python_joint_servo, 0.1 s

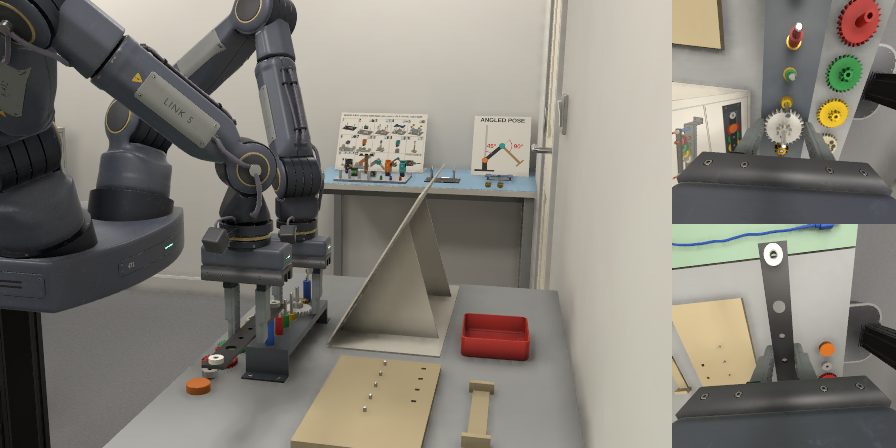R joints 34 42 32 106 -58 51 -56, 449 -272 901, 0 0 -100, -100 0 0, 27. L joints -21 58 -2 104 -35 30 -36, 426 40 839, 0 0 -100, -100 -3 0, 56. Torso joints 580. Base. Camera 790 -1205 1257, -23 95 -21, 97 23 1
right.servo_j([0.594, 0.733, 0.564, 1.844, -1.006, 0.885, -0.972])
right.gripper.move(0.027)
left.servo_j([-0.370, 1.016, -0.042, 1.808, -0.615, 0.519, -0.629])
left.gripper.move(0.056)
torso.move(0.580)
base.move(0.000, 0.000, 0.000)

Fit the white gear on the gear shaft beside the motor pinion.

right.gripper.move(0.000)
left.servo_j([-0.370, 1.017, -0.043, 1.809, -0.616, 0.518, -0.629])
left.gripper.move(0.068)
base.move(0.000, 0.000, 0.001)
